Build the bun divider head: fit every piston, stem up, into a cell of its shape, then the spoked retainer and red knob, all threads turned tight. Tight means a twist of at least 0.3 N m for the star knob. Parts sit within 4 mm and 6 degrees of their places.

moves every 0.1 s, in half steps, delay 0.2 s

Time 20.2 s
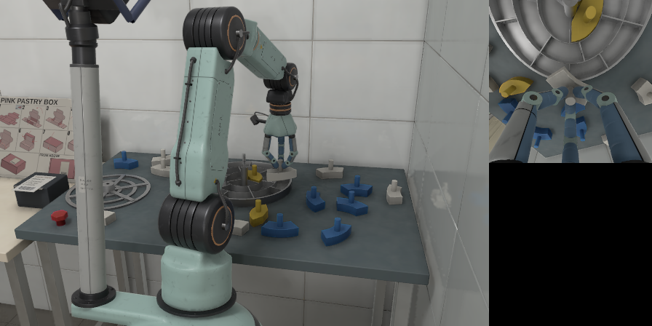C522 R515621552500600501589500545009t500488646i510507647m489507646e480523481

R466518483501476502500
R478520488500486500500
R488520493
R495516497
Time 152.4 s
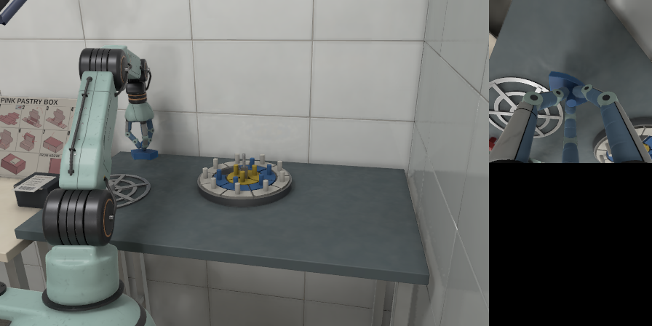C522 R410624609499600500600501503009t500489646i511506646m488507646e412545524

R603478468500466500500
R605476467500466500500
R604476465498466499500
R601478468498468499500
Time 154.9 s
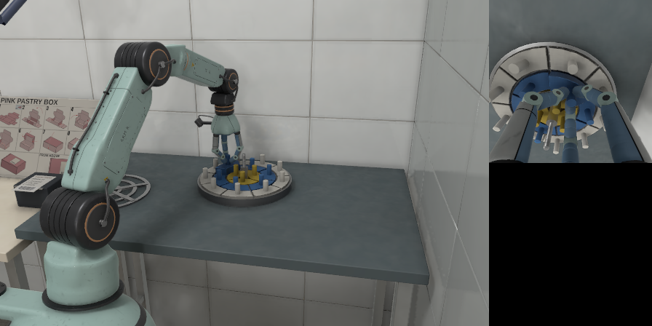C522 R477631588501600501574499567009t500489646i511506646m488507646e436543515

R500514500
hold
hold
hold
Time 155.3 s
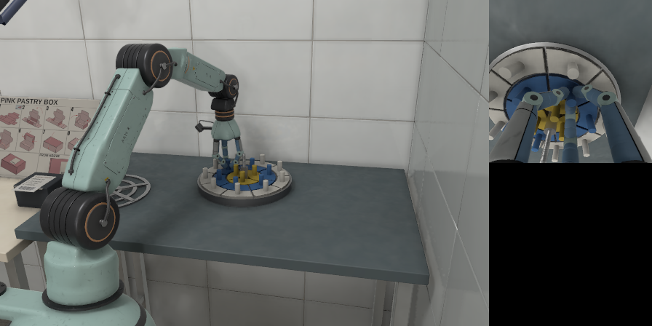C522 R477635588501600501574499567009t500489646i511506646m488507646e437544516

R500504500t500508496i488494493m513494493
R500506500t500503499i496498498m505498498
R500504500t500499500i501500500m499500500
R500500500t500497500i502501500m497501500
R500490500t500495500i504502500m496502500
R494476500t500481500i515509500m485509500
R475456493t500479500i517511500m484510500
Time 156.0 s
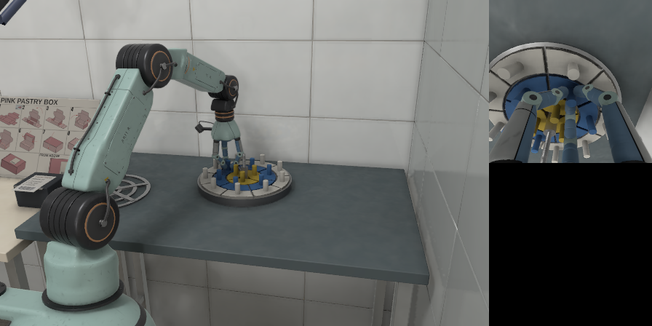C522 R477635588501600501574499567014t500487646i514507647m486508646e437544516

R452444487500498500500t500485500i513508500m488507500
R426454482500496500500
R406474479500496500500
R397492476500494500500
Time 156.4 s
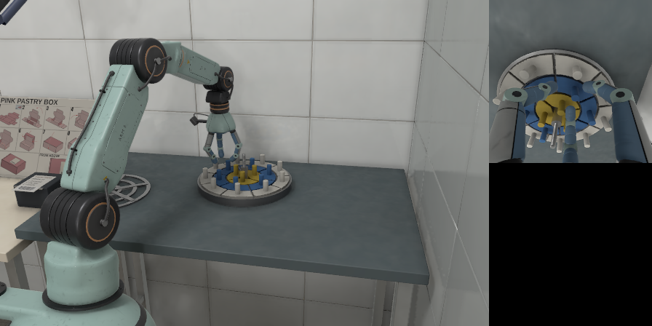C522 R470625586502600501573498568051t500466646i529517647m471517647e430537510

R399502475499494502500
R399506475499494502500
R397508476499494502500
R399508475501494502500
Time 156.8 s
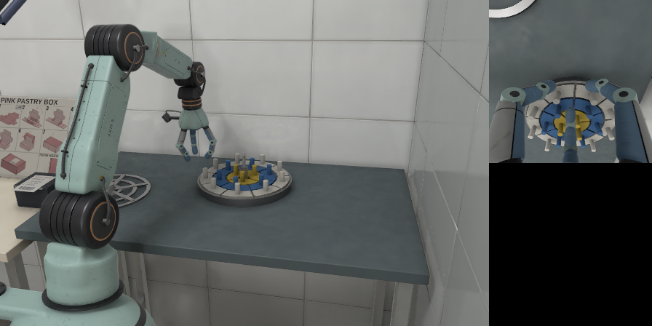C522 R448624580502600501570498571053t500466646i530517647m470517647e421530502

R399508475501494502500
R397508476499494502500
R397508476499494502500
R397508476499494502500
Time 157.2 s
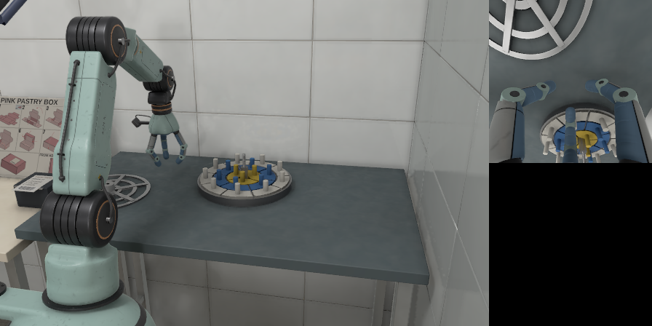C522 R426626575501600501567498574053t500466646i530517647m470517647e415526496

R399508475501494502500
R397512476501494502500
R403518476499496502500
R417524480499496502500
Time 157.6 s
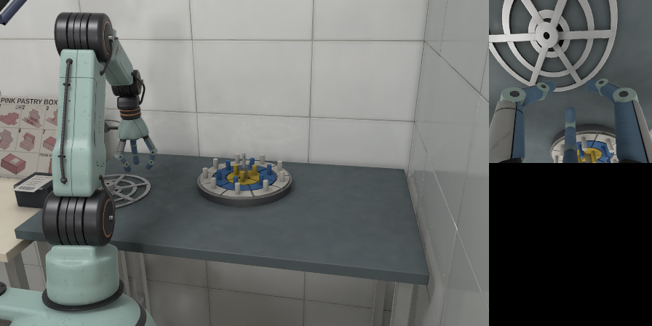C522 R404628570501600501564499577053t500466646i530517647m470517647e410524493

R435528484
R459528489
R482522495
R496514499
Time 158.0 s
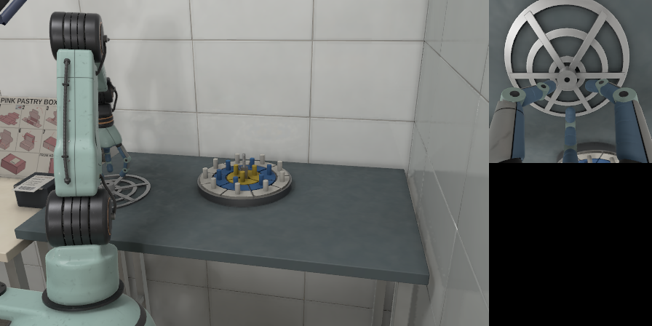C522 R387633565501600500562499579053t500466646i530517647m470517647e407525495

R500506500
hold
R500502500
hold
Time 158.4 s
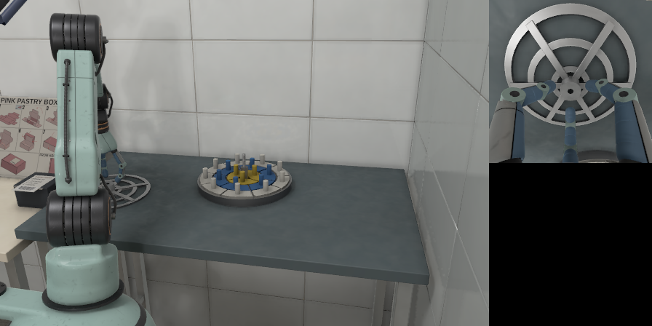C522 R386635565500600500562500578053t500466646i530517647m470517647e407526495

hold
hold
R502514499t500504500i496498500m504498500
R502530499
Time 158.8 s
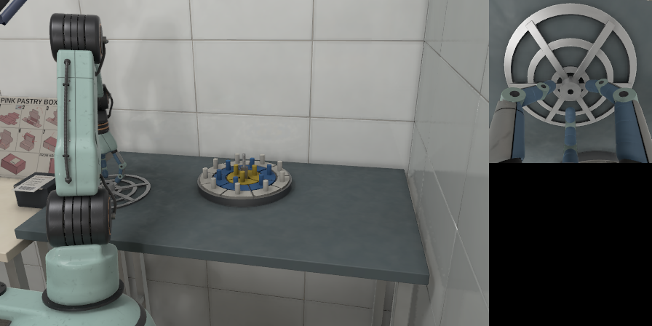C522 R386636565500600500562500578053t500466646i530517647m470517647e407526496

R500534500t500504500i496498500m504498500
R500528500t500504500i496498500m504498500
R500518500t500504500i496498500m504498500
Rt500504500i496498500m504498500
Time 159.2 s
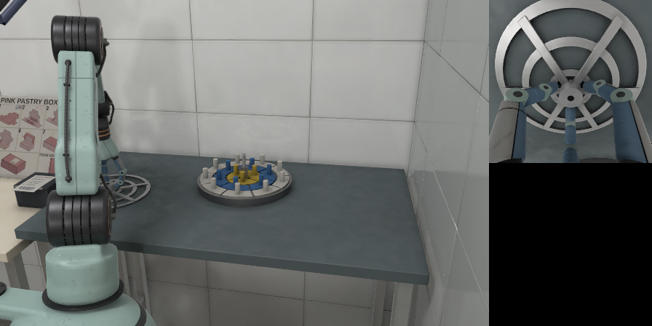C522 R386642565500600500562500578043t500471646i526515647m474515647e406527499

Rt500504500i496498500m504498500
Rt500504500i496498500m500499500
Rt500501500i496498500
Rt500498500i496498500
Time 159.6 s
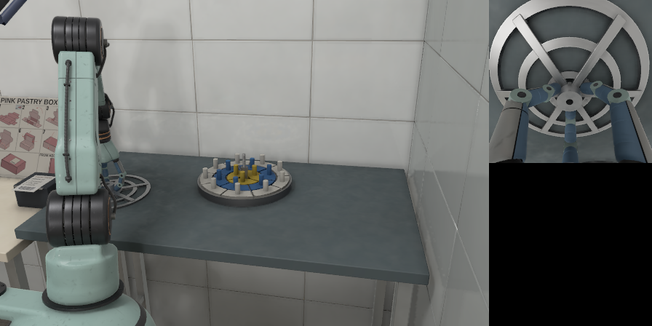C522 R386643565500600501562500578035t500475646i521513646m477514647e406527499

Rt500501500i499499500m502499499
Rt500508498i491495496m512494496
R500498500t500516494i483490490m520489490
R502488499t500519491i477486486m525486486
R509472502t500516493i481488489m521488489
R530452504t500517492i479487487m522487488
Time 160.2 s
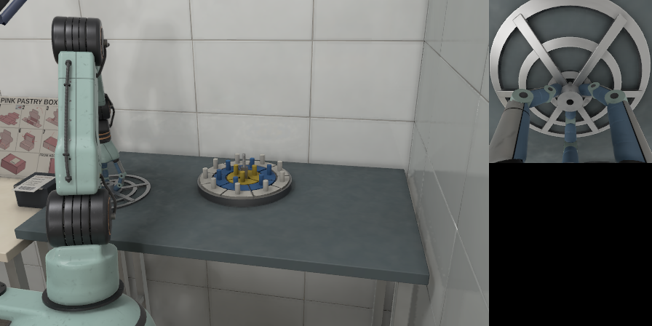C522 R386643565500600500562500578031t500477646i519511646m478513646e406527499

R554436505t500518492i478487487m522486488
R577438507
R592448507
R598458509
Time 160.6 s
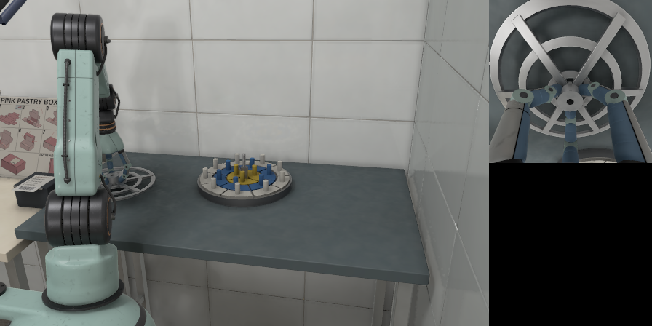C522 R395632566500600501562500579030t500477646i519511646m479513646e410524492

R600464508
R602468508
R602468508
R603468510
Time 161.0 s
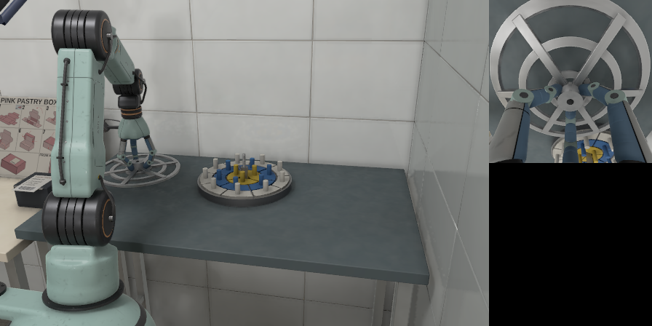C522 R416624568499600501562500579030t500477646i519511646m479513646e414523490

R605468509
R604470507
R602470508
R603468510
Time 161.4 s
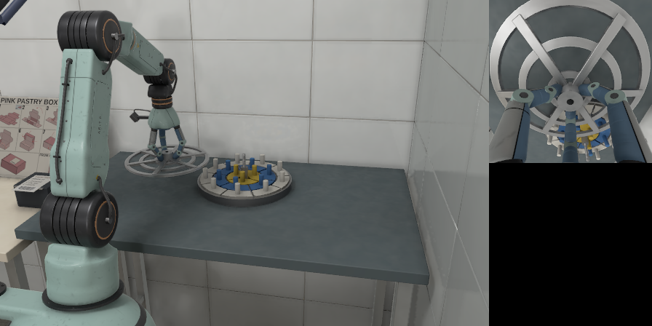C522 R439617570499600501562500579030t500477646i519511646m479513646e418525492

R603468510
R604468507i478486487
R602470508
R605474509
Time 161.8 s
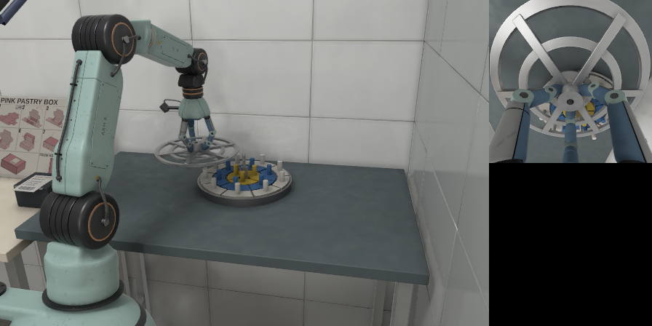C522 R461611571499600501562500579030t500477646i519511646m479513646e425528497

R602482508
R587502506
R568520505
R538526503
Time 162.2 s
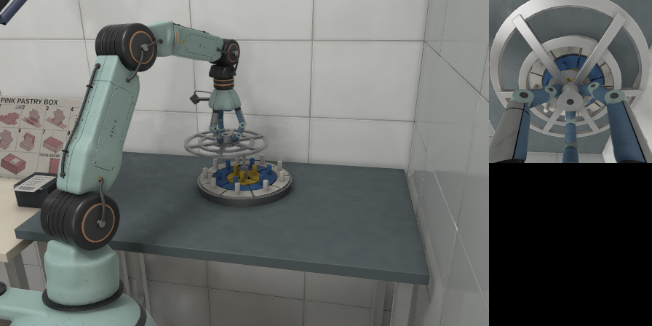C522 R483607573499600501562500579030t500477646i519511646m479513646e435534504

R515522500
R502514499
R498508501
R498502501
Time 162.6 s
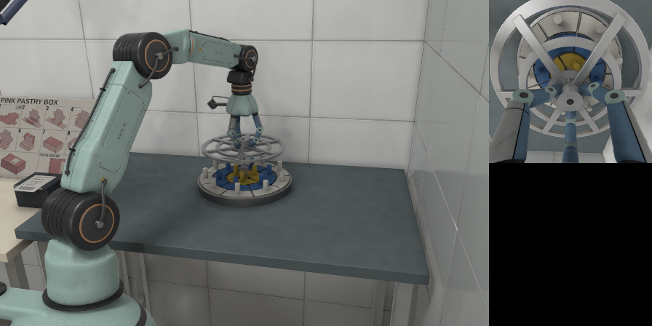C522 R490612574500600501562500579030t500477646i519511646m479513646e438537506

hold
R499498498
hold
hold
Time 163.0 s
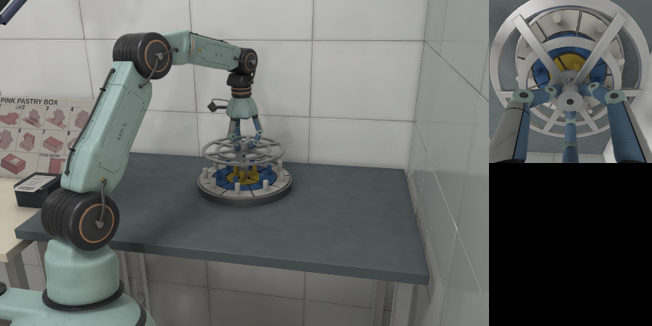C522 R490613574500600501562500579030t500477646i519511646m479513646e438537506

hold
R500498500498502501500t500518491i478485486
R501500498
R503502497
R501504498
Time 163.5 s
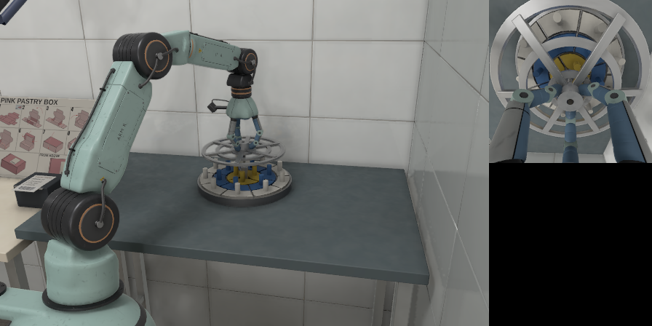C522 R490614574500600500563500578030t500477646i519511646m479513646e439537506

R500508500
R500508500
R500508500
R499508498
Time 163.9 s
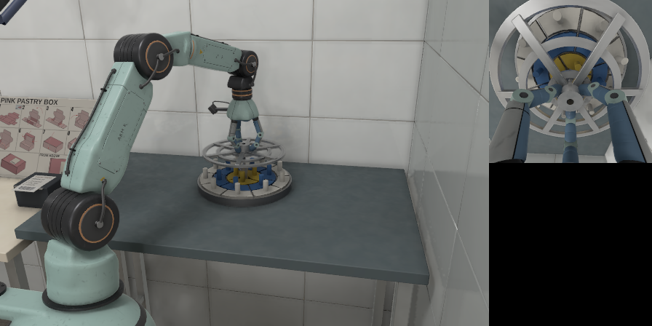C522 R491616574500600500563500578030t500477646i519511646m479513646e439538507

R500508500
R500506500
R500508500
R499508498
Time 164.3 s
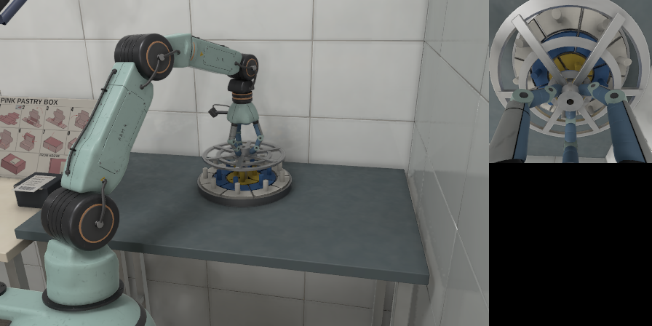C522 R491618574500600500563500578030t500477646i519511646m479513646e439538507

R498508499
R498506501
R500506500m521485488
R500508500
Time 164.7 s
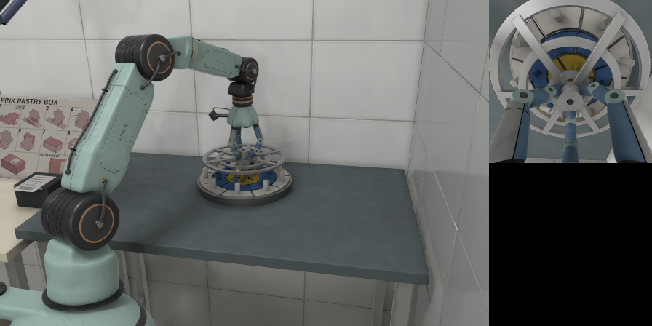C522 R491620573500600500563500578030t500477646i519511646m479513646e439538507

R500508500
R499508498
R499506498
R500506500
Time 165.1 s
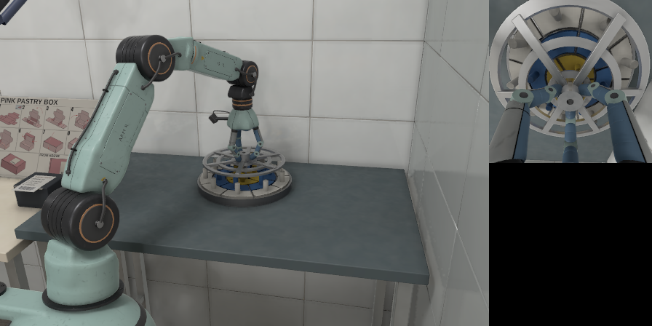C522 R491623574500600500563500578030t500477646i519511646m479512646e440539508

R500508500
R500508500
R500506500
R498506501
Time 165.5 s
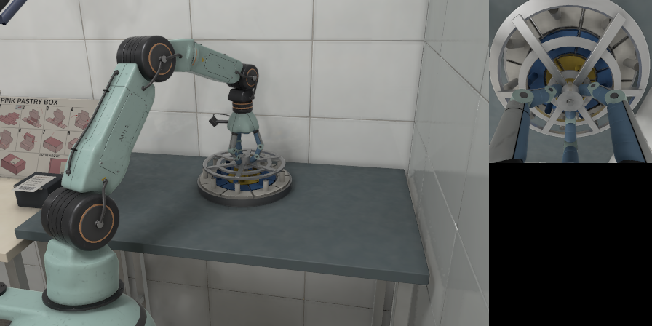C522 R491625574500600500563500578030t500477646i519511646m479512646e440539508

R498506499
R499502498
hold
hold
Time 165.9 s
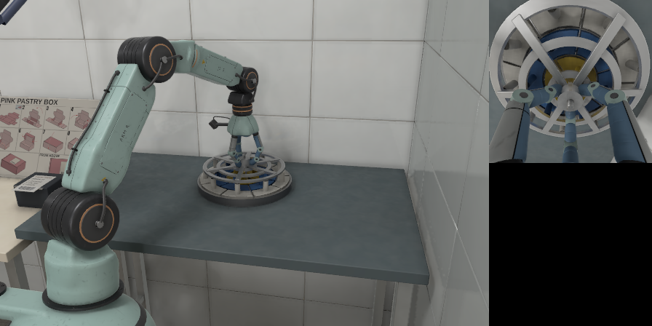C522 R491627574500600500563500578030t500477646i519511646m479512646e440539508

hold
R500502500t500509496i489492494m511492495
Rt500499500i499500500m501500500
Rt500498500i502501500m498501500
R500498500t500496500i504502500m497502500
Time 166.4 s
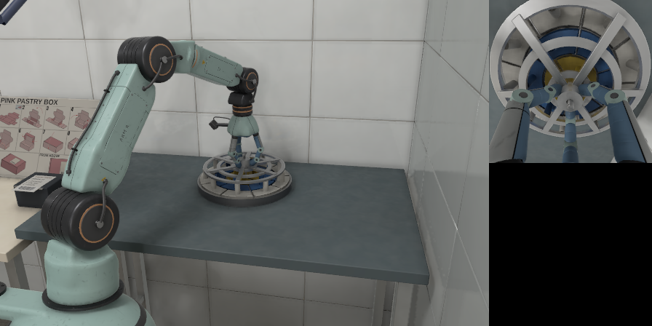C522 R491627574500600500563500578032t500476646i519511646m478513646e440539508

R498486499t500490500i510506500m491505500
R493472498t500489500i510506500m491505500
R476454490500498500500t500493500m494503500
R456444479500494500500m498501500
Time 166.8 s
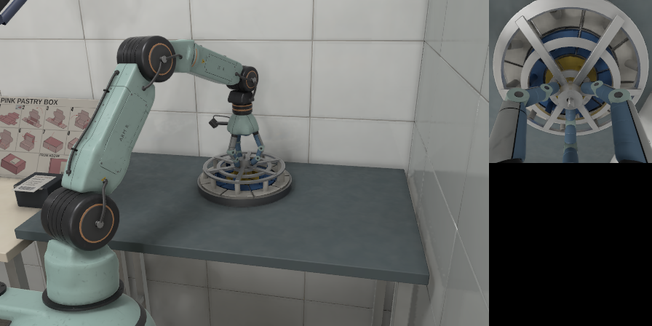C522 R490624573500600500563500578050t500467646i528516646m471517647e439538508

R432452468500486500500
R415470460501478502500
R406486457501474502500
R404498455498472501500
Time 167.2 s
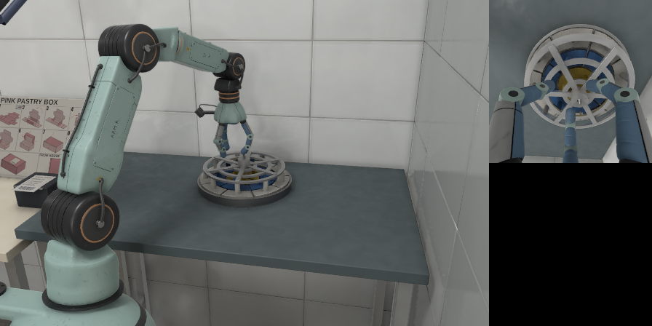C522 R477615567500600501554500584056t500464646i531518646m469518646e429530498

R404502455498472501500
R404504457498472501500
R404504455501470502500
R404504455501470502500
